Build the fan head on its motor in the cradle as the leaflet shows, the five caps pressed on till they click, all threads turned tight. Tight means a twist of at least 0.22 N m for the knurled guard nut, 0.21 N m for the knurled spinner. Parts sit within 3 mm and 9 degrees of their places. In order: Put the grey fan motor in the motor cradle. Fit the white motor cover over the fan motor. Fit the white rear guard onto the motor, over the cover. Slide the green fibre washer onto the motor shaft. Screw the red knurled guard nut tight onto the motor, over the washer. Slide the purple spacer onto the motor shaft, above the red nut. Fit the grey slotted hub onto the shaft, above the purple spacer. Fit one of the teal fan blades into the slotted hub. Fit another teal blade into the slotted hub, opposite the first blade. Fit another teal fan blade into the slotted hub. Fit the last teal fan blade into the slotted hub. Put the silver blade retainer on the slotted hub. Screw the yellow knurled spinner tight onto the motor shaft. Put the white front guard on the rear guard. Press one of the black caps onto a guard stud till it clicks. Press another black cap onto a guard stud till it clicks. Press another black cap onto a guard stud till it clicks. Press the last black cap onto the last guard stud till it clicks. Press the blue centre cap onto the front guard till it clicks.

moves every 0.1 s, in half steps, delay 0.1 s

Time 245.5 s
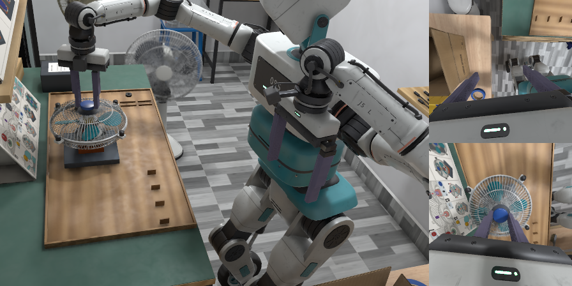C535 R426674525501600501600499494042e476611581 L555643424500600500455500589128e612607385

R500506500
R500502500
hold
hold
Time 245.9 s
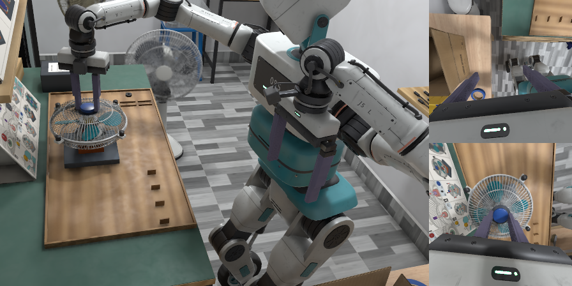C535 R426676525501600500600499494042e476611581 L555643424500600500455500589128e612607385

R500504500
R500512500
R500516500
R500518500
hold
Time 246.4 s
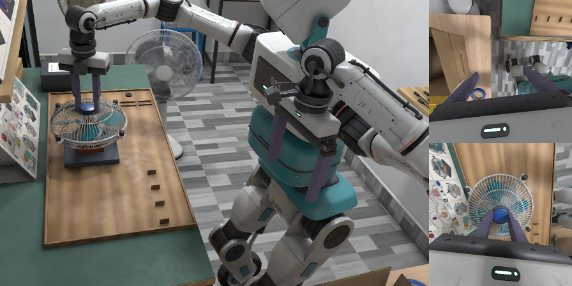C535 R426676525500600500600500494042e476612581 L556643424500600500455500589128e612607385

hold
R499510502
R499504502e502492501
R500496500
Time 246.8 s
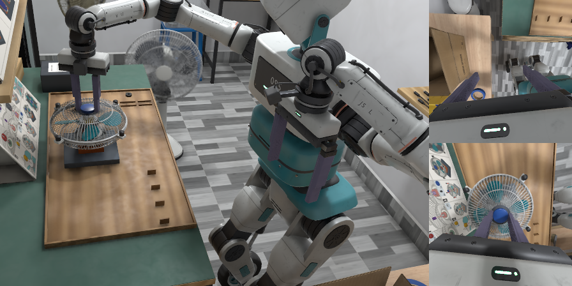C535 R426676525501600500600499494042e476611581 L555643424500600500455500589128e612607385

R500492500
R500490500501500503500
hold
hold
